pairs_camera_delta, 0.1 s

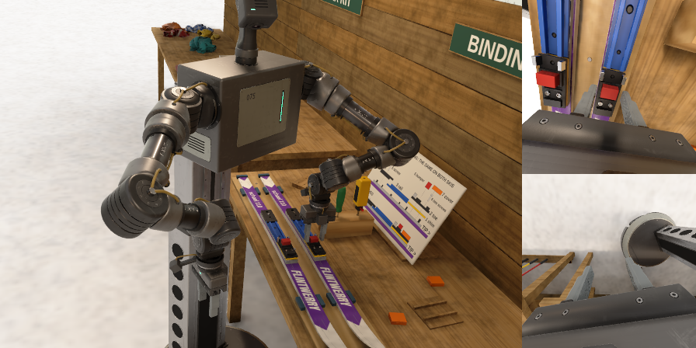R -138 335 1305, -8 90 44, -50 -42 76, 58. L 182 216 1719, -8 89 44, 96 -6 28, 44. Base. Camera 1836, 8 -90 -44

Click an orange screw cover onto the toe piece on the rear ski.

R: position x=+0 y=+0 z=+0 | L: position x=+1 y=-3 z=-2 | base forward=+0 left=+0 turn_left=+0.0
